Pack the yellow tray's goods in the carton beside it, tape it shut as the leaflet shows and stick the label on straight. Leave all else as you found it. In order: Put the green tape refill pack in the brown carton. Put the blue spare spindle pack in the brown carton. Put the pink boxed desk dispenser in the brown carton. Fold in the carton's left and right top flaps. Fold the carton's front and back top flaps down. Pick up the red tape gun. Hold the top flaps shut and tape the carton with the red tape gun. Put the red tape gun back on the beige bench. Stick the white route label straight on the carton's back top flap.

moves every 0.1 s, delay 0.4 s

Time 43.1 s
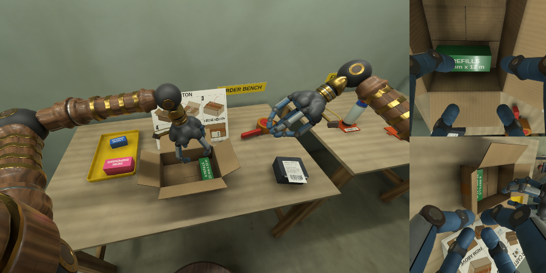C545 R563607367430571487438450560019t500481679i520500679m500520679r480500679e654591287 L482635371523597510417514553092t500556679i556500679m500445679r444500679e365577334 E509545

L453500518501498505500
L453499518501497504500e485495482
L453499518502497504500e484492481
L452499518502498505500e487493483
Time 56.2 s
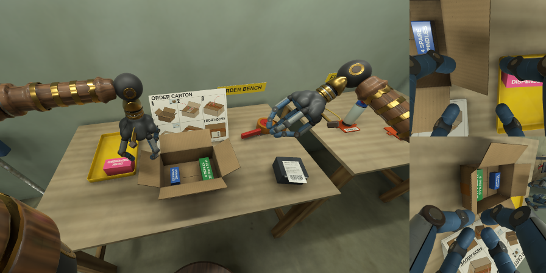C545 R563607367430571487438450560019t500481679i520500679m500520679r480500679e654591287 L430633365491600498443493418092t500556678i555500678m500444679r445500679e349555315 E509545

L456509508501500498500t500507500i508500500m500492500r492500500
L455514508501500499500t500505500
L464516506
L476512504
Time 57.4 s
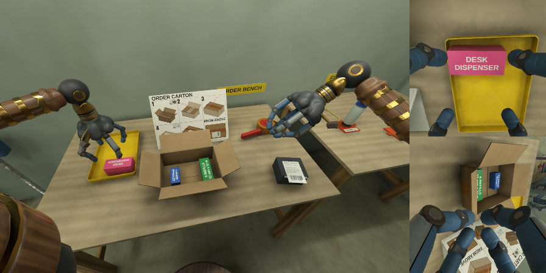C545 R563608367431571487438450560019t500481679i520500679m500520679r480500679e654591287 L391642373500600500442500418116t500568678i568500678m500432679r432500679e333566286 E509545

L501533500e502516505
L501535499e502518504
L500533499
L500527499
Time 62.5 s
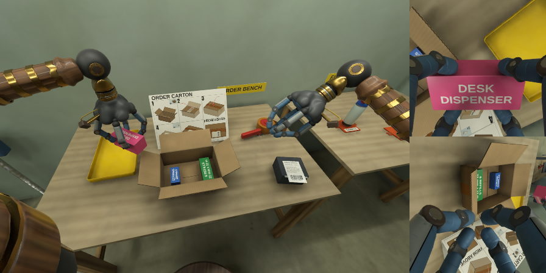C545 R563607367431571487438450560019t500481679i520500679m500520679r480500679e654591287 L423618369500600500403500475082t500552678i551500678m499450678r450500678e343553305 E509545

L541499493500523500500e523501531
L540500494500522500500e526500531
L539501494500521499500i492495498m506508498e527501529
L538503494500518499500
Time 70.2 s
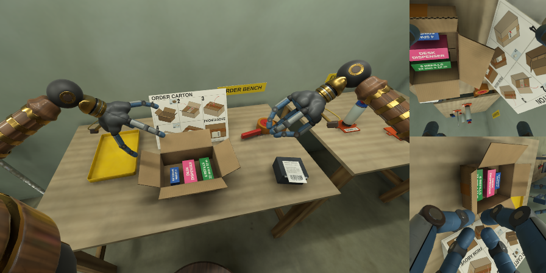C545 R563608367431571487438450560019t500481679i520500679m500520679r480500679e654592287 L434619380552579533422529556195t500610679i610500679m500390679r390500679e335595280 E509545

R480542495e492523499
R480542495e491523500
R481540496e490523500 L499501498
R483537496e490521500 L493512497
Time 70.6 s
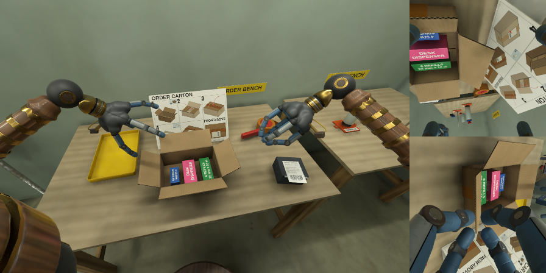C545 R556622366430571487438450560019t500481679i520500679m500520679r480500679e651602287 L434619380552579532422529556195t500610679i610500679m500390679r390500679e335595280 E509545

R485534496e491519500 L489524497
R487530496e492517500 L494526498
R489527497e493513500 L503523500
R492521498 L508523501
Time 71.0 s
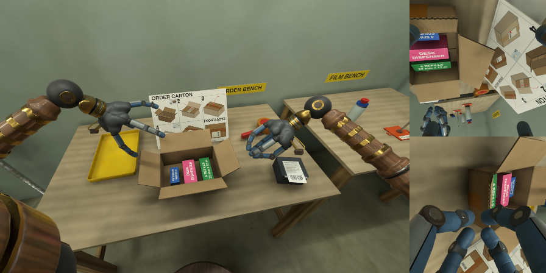C545 R547641365430570487438450560019t500481679i520500679m500520679r480500679e647612286 L434620380552579532422529556195t500610679i610500679m500390679r390500679e335597278 E509545

R494513498 L511521501
R493500497 L512508501500499501500
R490488496 L513494500500499502500
R485478496 L518485501500500503500
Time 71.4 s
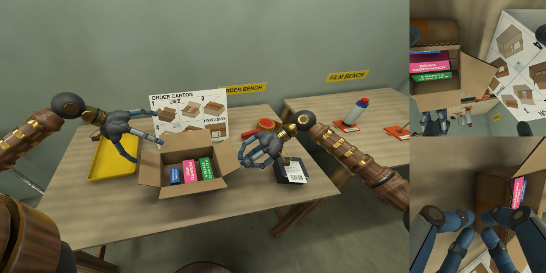C545 R541654364430571487438450560019t500481679i520500679m500520679r480500679e645618285 L432632380553578533422529556195t500610679i610500679m500390679r390500679e337604275 E509545

R480472495 L524481503499500504500e502479532
R476472495 L527482504499500504500e505475537
R474476494 L529486504499500505500i499499500
R470483493e492492517 L531492504499500507500
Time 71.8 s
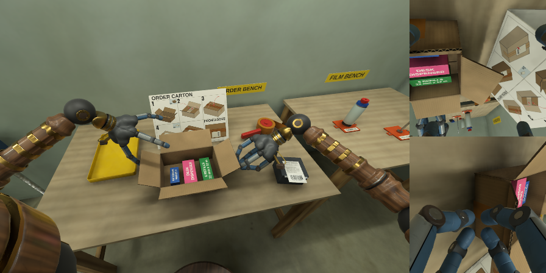C545 R537653363431571487438450560019t500481679i520500679m500519678r480500679e644617287 L438634381551580533421528555195t500610679i610500679m500390679r390500679e338603281 E509545

R467490492e489495517 L532497505499500509500i498498501
R466499492i501501501m500501501e486502516 L532503505499500511500i497497501
R467507493e485506514 L531509504498500512500
R470515493 L529514504498499512500i496497502
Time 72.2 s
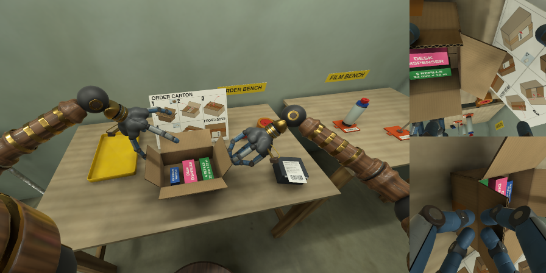C545 R526642361431571487438450560019t500481679i519499679m500519678r480500679e641612294 L449628383545584531420523555195t500610679i612502678m500390679r390500679e341591298 E509545

R474521494m501502501 L527517504499499512500
R482522495i502502501 L525520503499500512500i497498501
R489518497i501500500 L522523503498500512500
R494511498m500500499 L519526502498499513500
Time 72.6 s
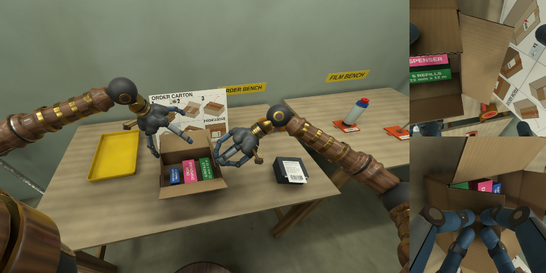C545 R510643358431571487437450560019t500481679i519499679m499519679r480500679e635614300 L462631385529592528417510555195t500610679i611500678m500390679r390500679e352580320 E509545

R499503499t500497502i500499500m500499500 L516527502499500513500i497499501
R506494500r498500501 L511523501500500510500e531498523
R513485500t500496502e508491498 L506517500500500507500e521498515
R522478497e514489492 L503508499
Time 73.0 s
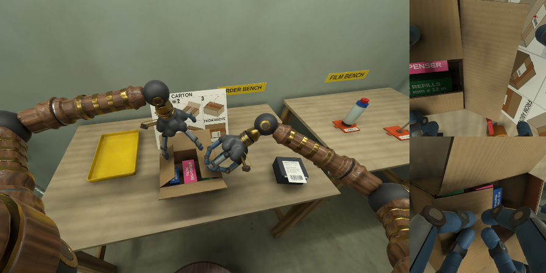C545 R503651357431571487437450560018t500482678i520501679m500520679r481500678e632619301 L472640387510597524416496555195t500610679i610500679m500390679r390500679e369575337 E509545

R529475492500500501500t500499500e518492485 L501503499i497499502
R534481481499500503500t500501499e522501472 L500502499502499500500
R536489471499500504500e525509460
R536495465499500505500e523513454 Lm499500500
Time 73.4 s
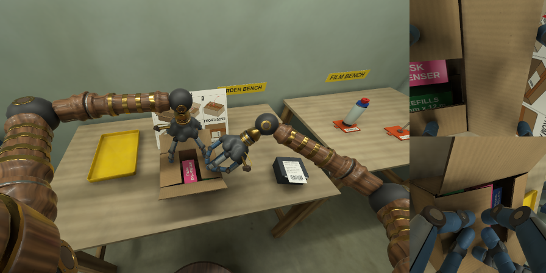C545 R505649357431571487438450560020t500480679i520500679m500520679r480500679e633617300 L475648387496598521418485555195t500610679i610499678m500390679r390500679e378573344 E509545

R533499463499499504500
R524508463499499503500
R512518462
R500526463e502518466
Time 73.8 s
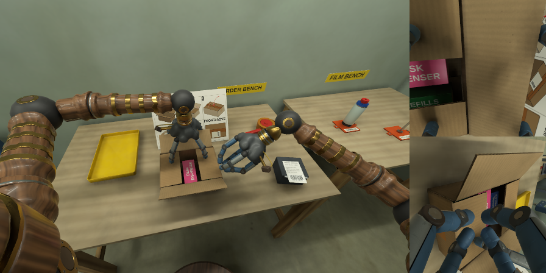C545 R520641349428568487440448561020t500480679i520500679m500520679r480500679e644616288 L475649387496598521418484555195t500610679i610500679m501390679r390500679e379574345 E509545

R492531467499499500500e498517473 Lr500499500
R486532475e494517483 Lm499500500
R483530484 Li497498500
R481529489 Lm498500500
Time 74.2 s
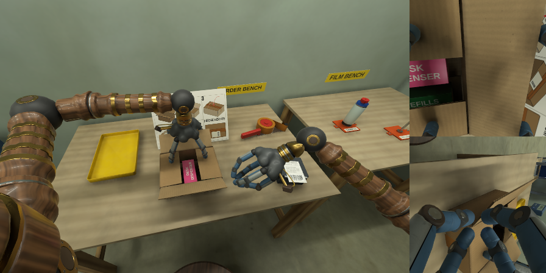C545 R530645331425564487443445561020t500480679i520500679m500519679r480500679e650626263 L475649388496598521418484555195t500610679i610500679m500390679r390500679e378574345 E509545

R482525491
R486509495
R491491501
R494476506m500501500
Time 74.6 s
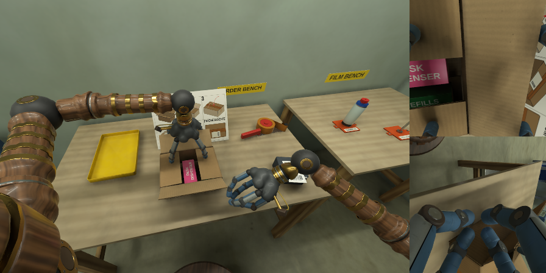C545 R523660322424564486443446561020t500480679i520500679m500519679r480500679e646634257 L475649388496598521418484555195t500610679i610500679m500390679r390500679e378574345 E509545

R496468509
R497467514m500502500 Li496498502r500499500
R496470519e500484530
R495474525m500503500e497484532
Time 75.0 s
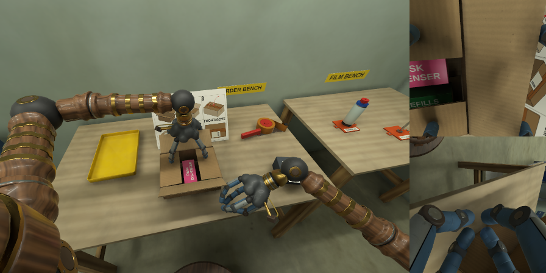C545 R518661321425564486442446561019t500480679i520500679m500518679r480500679e645635261 L475649388496598521418484555195t500610679i610500678m500390679r390500679e378574345 E509545

R494479530e494486532
R494484532m499503501e491488531 Lm500500501
R494488533e490490530
R493495534e488493527
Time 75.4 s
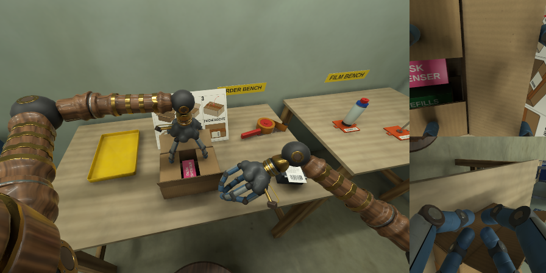C545 R517649327425564486442446561019t500480679i520500679m501519678r480500679e645630270 L475649388495598521418484555195t500610679i610500679m499390679r390500679e378574345 E509545

R493503533m498502501e487496523 Lm500501500
R494512531m499500500e486501518
R494519528m500499500e486505514 L500500498t500499500i497499501m500501499r501499500
R495520521r492506505e489507509 L500497496500500499500
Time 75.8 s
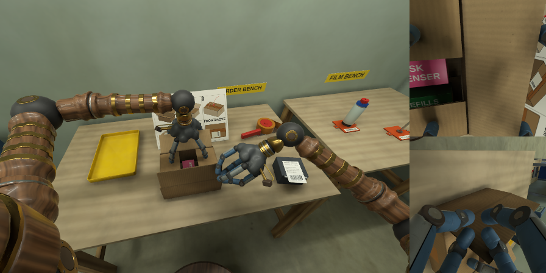C545 R514641343425564485442446561021t500480679i520500679m501520679r481498678e640623287 L475649388495598521418484555195t500610679i610500679m500390679r390500679e379574345 E509545

R497517512r489507506 L501494493498500499500t500498500m501502499
R498511505r487507507 L502489490496501499500t500496501i497501501m501504501r505499502
Rr487504506 L502485487495501499500t500493503i492501503m501508504r511499504
Rt500499501r488502505 L502485485494500499500t500490503i488501503m500512504r516498505
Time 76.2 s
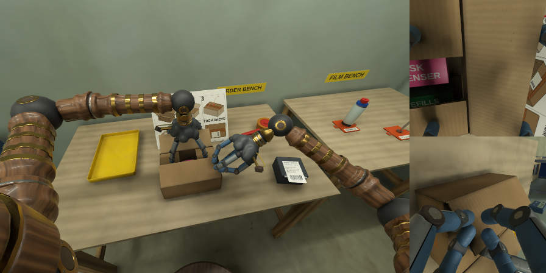C545 R511646356425564485442446561021t500480679i520500679m500521679r488496674e635624294 L475649387496598521418485554195t500609679i607499680m499391679r390501679e378574345 E509545

Rr489500504 L503486485494500499500
Rr489499504 L503488484493500499500i493500501m500508501
Rr490498504 L503489482493500499500t500495501i496500500m500505500r510498502
Rr490497504 L503490481493501499500t500495500i496500500r509499501
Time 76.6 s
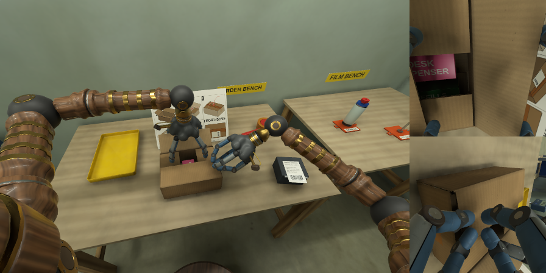C545 R511649359425564485442446561020t500481678i520500679m500520679r483504678e634624294 L476644383497599516418489555190t500607680i603500681m500397681r392501679e378572344 E509545

Rr491496503 L503492481494501499500t500495500i496500500m500503500r508499501e502499501
Rr491495503 L502495481495500499500t500495500i496500500m500504500r509500501e500499500
L502498481496500500500t500495500i495500499m500505499r509500500
Rr492495503 L503502481498500500500t500495500i495500499m500505499r510500500
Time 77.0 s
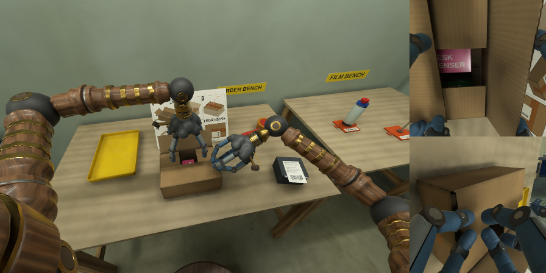C545 R511649359425564486442446561020t500480679i520500679m500520679r480504679e634624294 L478638376499600507417495556172t500599681i593500683m500407683r402500682e378571344 E509545

Rr493494503 L504505481t500495499i495500499m500504499r510499500
Rr494494503 L503509484t500494499i495500499m500505499r510499500
L502513488t500494499i495500499m500505499r510499499
Rr495494502 L501517491i497500499r509500499
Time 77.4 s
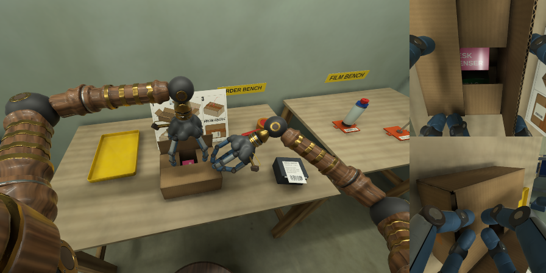C545 R511650359425564486442446561021t500480679i520500679m500520679r478503679e634625294 L479638368500600500417499556160t500592681i587500682m500413682r407501682e378571344 E509545

L500520494i500500498m500500498r506500499
Rr496494502 L500521497i501500499m500499499e500509500
Rr497494501 L500520499t500494499i496500499m500504499r509499500e503509501
Rr497494501 L500513500t500492499i493500499m500507499r511499500
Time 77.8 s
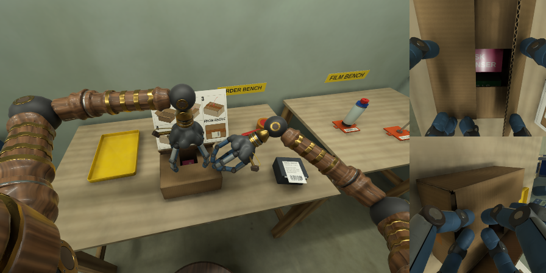C545 R511650359425564486442446561021t500480679i520500679m500520679r478502680e634625294 L480642362500600501417499556147t500586680i581500681m500419681r414500680e378575344 E509545

Rr498494501 L500506500t500491499i491500499m500509499r513499500
Rr498495501 Lt500491500i490500499m500510499r515500500
Lt500491500i491500500m500509500r516500500
Rr498495501 Lt500492500i492500500m500508500r516500500
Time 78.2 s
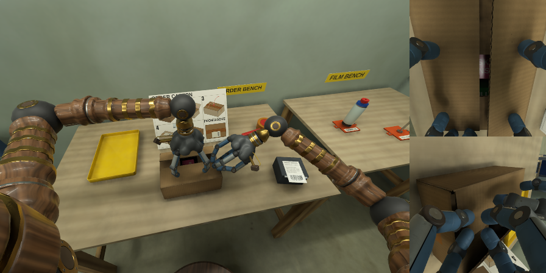C545 R511650359425564486442446561021t500480679i520500679m500520679r478501680e634625294 L480649362501600501417500556144t500583680i580500680m500419680r416501679e378578344 E509545

Lt500490499i490500499m500510499r517500499
Rr498496501 L499504498t500490499i490500499m500510499r518500499
Rr498497501 L499508499t500495499i496500499m500505499r512499499
Rr498497500 L500508499t500501500i502500500m500499500r505499500
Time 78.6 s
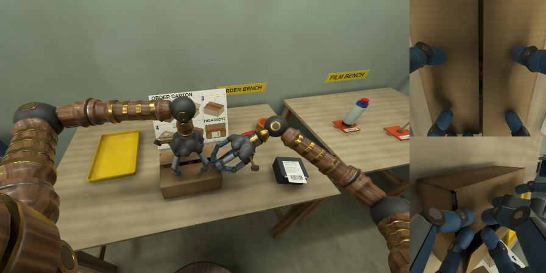C545 R511650359425564486442446561021t500480679i520500679m500520679r479499680e634625294 L480650362501600502417500556120t500571679i568500679m500432679r425500679e377578344 E509545

L500505499t500507501i510500501m500490501r496499501
Lt500507501i510500501m500490501r493499501
Rr498498501 Li511500501r492499501
Li509500500r491499501
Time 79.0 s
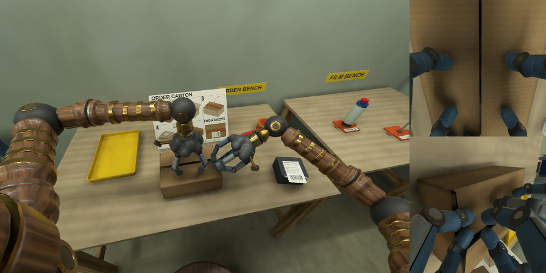C545 R511650359425564486442446561021t500480679i520500679m500520679r479499679e634624294 L480651362501600501417500556101t500562678i559500678m500441678r436500678e377579343 E509545

R500500499 L500500499500500500500i507500500m500498500r491499501
Lm500499500
R500500499 L500500500r493499501
Rr497499502 Li501500501
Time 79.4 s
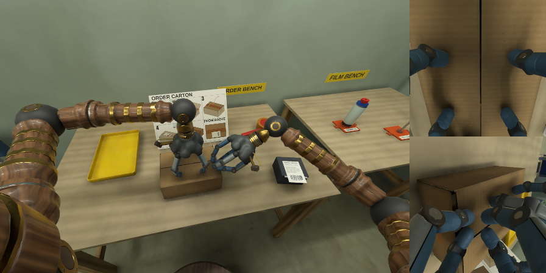C545 R511650359425564486442446561021t500480679i520500679m500520679r480499679e634625294 L480652362500600501417500556118t500569679i568500679m500432679r434500678e378580344 E509545

hold
Lt500502500i501500501m500498500r495500501
R501496499r496500502 L501498500t500506500i506500500m500494500r490500500
R503491499 L500493500t500502500i502500500m500498500r494500500
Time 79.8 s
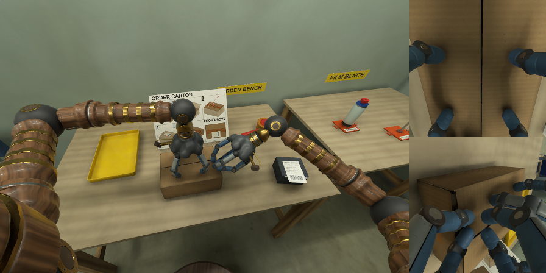C545 R511650359425564486442446561021t500480679i520500679m500520679r481499678e634624294 L480652361501600501417500556119t500569679i573500679m500431679r429500679e377580343 E509545

R506483500 L498484500t500506500i507500500m500494500r490500500
R509476501500501500500 L495473499t500509500i507500500m500491500r487500500
R510466500497503498500r496500502e508477508 L491462498t500509500m500491500
R510457500492506495500r496501501e510465514 L487454496t500506500i503500500r499500500
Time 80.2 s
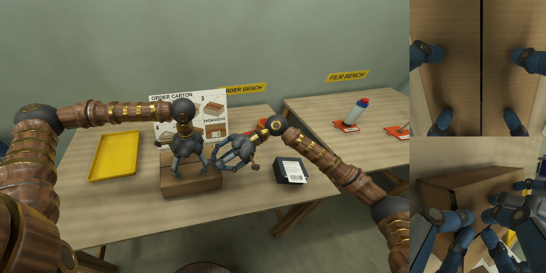C545 R511648359425564486442446561021t500480679i520500679m500520679r481499679e634624294 L480651361501600501417500556126t500573679i575500679m500428679r424500679e377579343 E509545

R513455503488511493500r499501500e510459516 L483453496500500499500t500502500r505500500
R517459506485515491500t500499500r501501499e510457514 L479457496500500498500t500497500m500501500r500500499
R521470510484518490500t500494500i506500500m500506500r497500499e509459510 L473463496500500496500i497500500m500502500r503500500
R525482514484519490500t500498500i501500500m500501500r502500499e508464506 L466470496501500493500t500496500m500503500r506500500
